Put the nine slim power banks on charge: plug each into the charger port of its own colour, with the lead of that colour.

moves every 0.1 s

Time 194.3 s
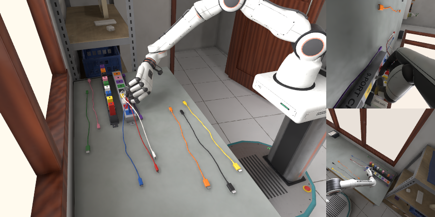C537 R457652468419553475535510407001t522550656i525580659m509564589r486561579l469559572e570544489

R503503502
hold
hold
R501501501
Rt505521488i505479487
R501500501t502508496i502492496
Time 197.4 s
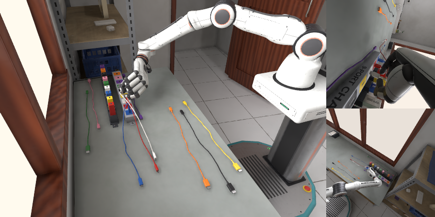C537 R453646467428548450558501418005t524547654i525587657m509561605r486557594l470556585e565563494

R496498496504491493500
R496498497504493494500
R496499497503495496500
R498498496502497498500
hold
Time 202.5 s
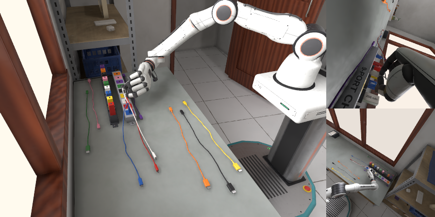C537 R453645468415530457542492410000t524555654i527576656m509564589r485561580l469559573e567558496

R501505499t503522488i504479487l501499501
R501507499t504523487i504477485m500500501
R501510500t503522487r500500499l500500499
R501509500m500501499l500501499
R501509500
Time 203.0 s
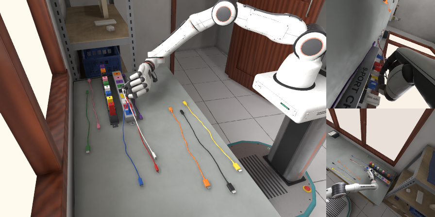C537 R453646468415530457542492410000t523558652i526577656m509564590r486561580l469559572e567559496

R501509500
hold
hold
hold
R502504499t505520489
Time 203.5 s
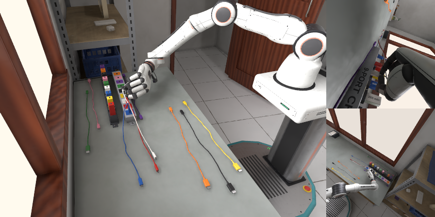C537 R453647467415530457542492410000t523558652i526577656m509564589r486561580l469559572e566560496

R502501499t504514493i504483490m500499503r500499502l501499502
R502500499t502502499i501496497m500499505r500499506l501498505
R501499500t501493502i499506500m499498513r500496510l502496508
R501499500t501492502i499507500r500497510l501497509
R502498500t501492502i499507501r500499507
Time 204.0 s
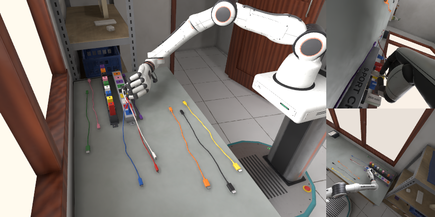C537 R453647467415530457542492410000t524551654i526583656m509562602r486557591l470555582e567559496

R503497500i500503501m500500503r500500503
R504496501t500499500i500500501m500500503r500500502l500500502
R504498501t500501500i500499500
hold
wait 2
R504498501
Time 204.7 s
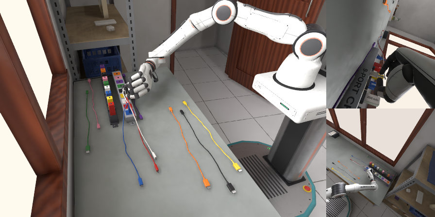C537 R454646468415530457542492410002t525549655i526584657m509562605r486557594l469555585e567558496

R508497502501500499500t500503500i500497500
R519495501502501496500t499505500i500495500
R529492497504501493500t499500500i500499500
R533492490505500490500t500505497i501494496m500500498r500500498l501501498
R532494484506500487500t500501500i500498500m500501500r500501500l501501500
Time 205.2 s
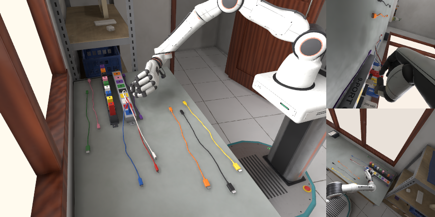C537 R465644467417540460541493409000t524553654i526581656m509562605r486557593l469555584e572544495

R525499481507501485500t501503498i501496498m500500499r500500499l501500499
R518502480508501484500t502509496i502490496m500500497r500501497l500500497
R512506481508501484500t500501500i500498500m500500501r500499500l500500501
R509508482508502485500t500504499i500496499m500500499r500500498l500500499
R506509481508503486500t499497502i499504502m500500503r500500502l500500502
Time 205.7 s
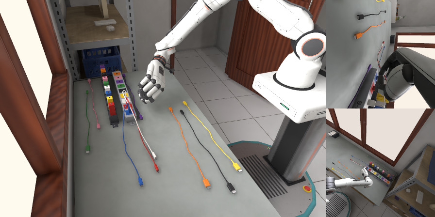C537 R475648458431566470536495407000t525557653i527576655m509561603r486557592l470556583e576532486

R506509481508503486500r500500502
R505509482508502486500
R505508483508502487500
R504506488505502491500
R503502493503501495500
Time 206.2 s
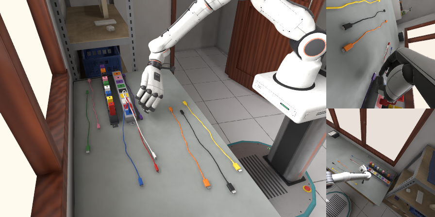C537 R478654449448584483531500405000t524555654i526579656m509561606r486557594l469556585e575531477

hold
R501499499500500499500
hold
hold
R494503496498499506500
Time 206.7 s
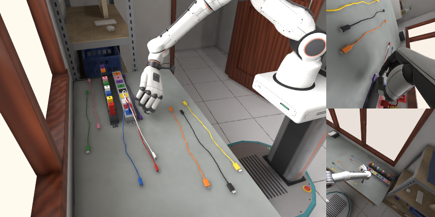C537 R478655449450585484531500405000t524555654i526579656m509561606r486557594l469556585e574531477

R488508492496499512500
R487512491496500511500
R488511492498500508500
R493510495499500505500
R498510499
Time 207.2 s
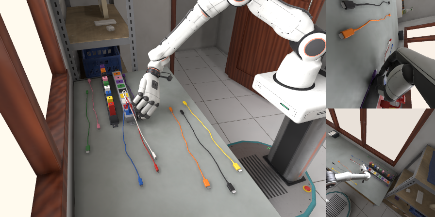C537 R471659445438576480532500405000t524555654i526579656m509561606r486557594l469556585e571536476

R501508501
R501504501
R505504501
R508504502
R514504505
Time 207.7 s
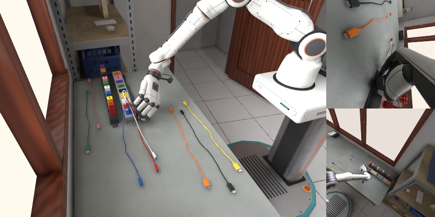C537 R472662445437575479531500405000t524555654i526579656m509561606r486557594l469556585e571537477

R520504507
R525504509i500500501
R528504511
R529504512
R527504512i500500501
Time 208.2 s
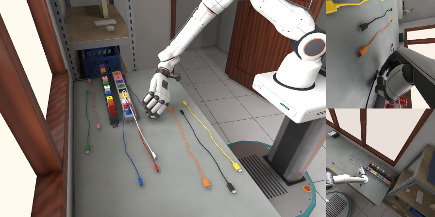C537 R482661449437575480531500405000t524554654i526579657m509561606r486557594l469556585e575531480

R522504510
R517505508
R511505504
R507505501
hold
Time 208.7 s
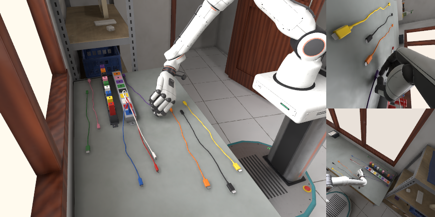C537 R489661453437575479531500405000t524554654i526580657m509561606r486557594l469556585e577528482

hold
R504502500
R505497499500500499500t500497500i499502500
R508486493500503497500t501491501i499509500
R512475487499507494500t500489500i498513499
R518475481498511491500t500492500i499509499
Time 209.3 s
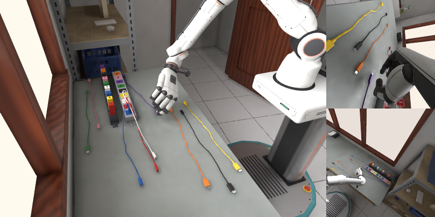C537 R493655449441579483524497403010t524545655i525590656m509561606r486557594l469556585e581523479

R523482476497513489500i500503500
R526487474497513488500
R526489475496513488500i500499500
R526490476496514489500
R525491477496514489500
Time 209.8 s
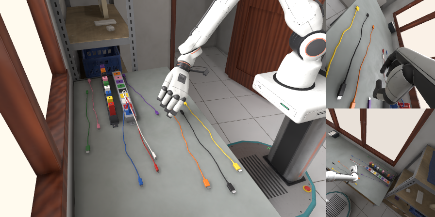C537 R507649436457590492495489401012t524542655i525591657m509561605r486557594l469556585e592511470

R526493476497513489500
R525495476497513489500
R526498476496514488500
R525499477496514488500
R525500477497513489500
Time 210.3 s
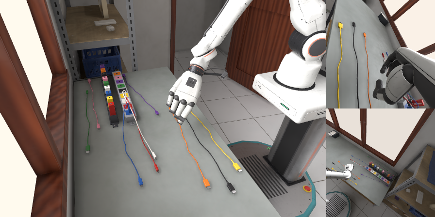C537 R521648425474596495469487406012t524543655i525591656m509561605r486557594l469556585e601504463

R525499476497513489500
R526500476496513489500
R526500477496514489500
R526500477497514489500
R525500476497514489500
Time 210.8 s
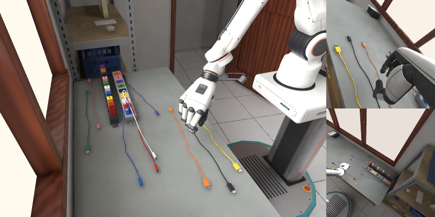C537 R537649410495600494441492420012t524543655i525591656m509561605r486557594l469556585e609501457

R526500476496514489500
R526500477496514490500
R526501477496513490500
R526503477496513489500
R525506477496513489500
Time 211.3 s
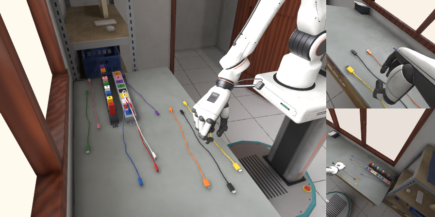C537 R551650397513598486421502439012t524543655i525591656m509561605r486557594l469556585e615499451

R526510477496513488500
R526513477496513488500
R524514478497512489500
R518511485498509491500
R510506492498506495500
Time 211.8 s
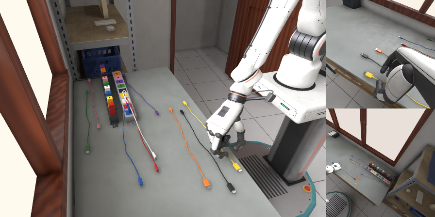C537 R564656385528593477411516457012t524543655i525591656m509561605r486557594l469556585e613501444

R504502497499503498500
hold
hold
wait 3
R500499502
hold
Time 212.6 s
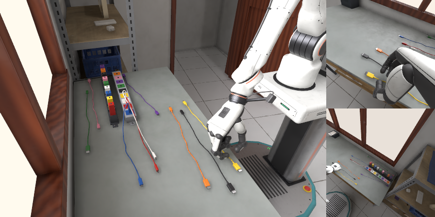C537 R564657385528593476411516458012t524543655i525591656m509561605r486557594l469556585e613501443

hold
hold
R499498507
R497497515500499500500
R494494528499499499500
R491491539499499499500
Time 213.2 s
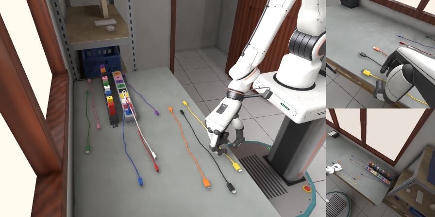C537 R563656391529593476411517457012t524543655i525591656m509561605r486557594l469556585e613500447

R489489546499499500500
R489489548499498500500
R490491549
R490492550
R490493549
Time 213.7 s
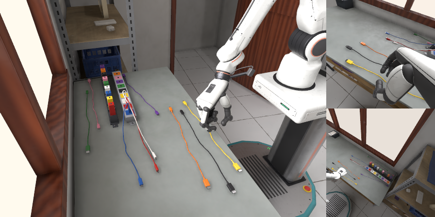C537 R558651414529592474412515455012t524543655i525591656m509561605r486557594l469556585e615498460

R489494549501501500500
R488495550
R489495549502501499500
R489496549
R488496549
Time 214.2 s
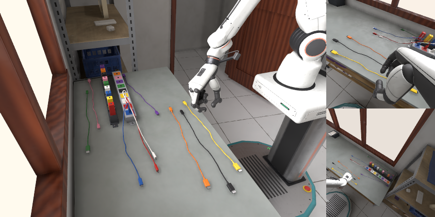C537 R551647443529592474411516457012t524543655i525591656m509561605r486557594l469556585e615498470

R488496549501500500500
R489496549
R489496549
R489496549
R488495549
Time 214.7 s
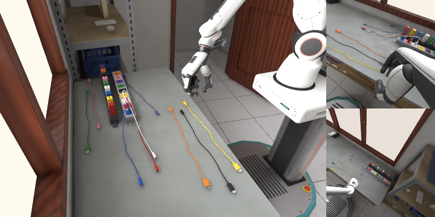C537 R545645470529592474411516457012t524543655i525591656m509561605r486557594l469556585e612500480

R488495548502500501500
R489494547
R490494544
R492495533
R495497519
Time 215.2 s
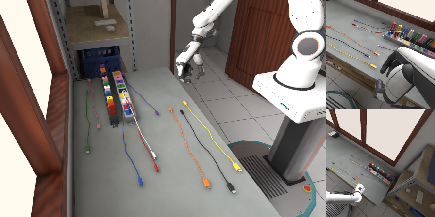C537 R540642493528593475411515457012t524543655i525591656m509561605r486557594l469556585e609504490

R498499507
hold
hold
hold
hold
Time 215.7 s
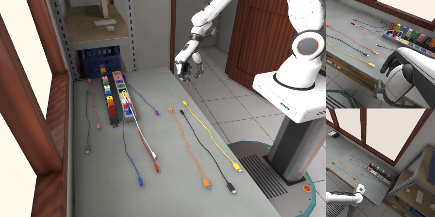C537 R539642495528593475411516457012t524543655i525591656m509561605r486557594l469556585e609505490

hold
R500499499
R500499498
hold
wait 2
B500502500
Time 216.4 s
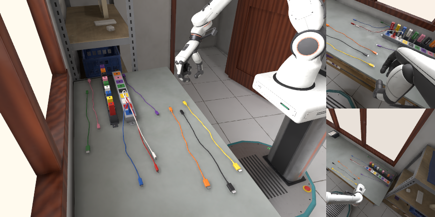C537 R539642495528593476411516457012t524543655i525591656m509561605r486557594l469556585e609504490

B501508500
B502517500
B503527500
B504535500
B504543500
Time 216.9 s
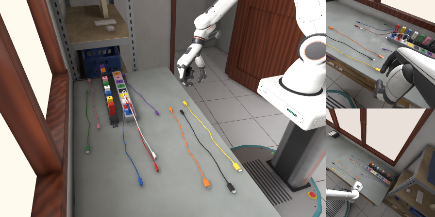C537 R542642482528593475411516457012t524543655i525591656m509561605r486557594l469556585e611504479

B505549500
B506555500
B507560500
B507564500
B507566500
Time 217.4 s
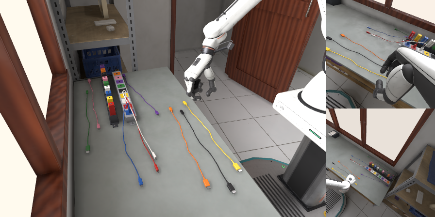C537 R548642451528593475411516457012t524543655i525591656m509561605r486557594l469556585e617504449

B507569500
B507569500
B507568500
B507566500
B507563500
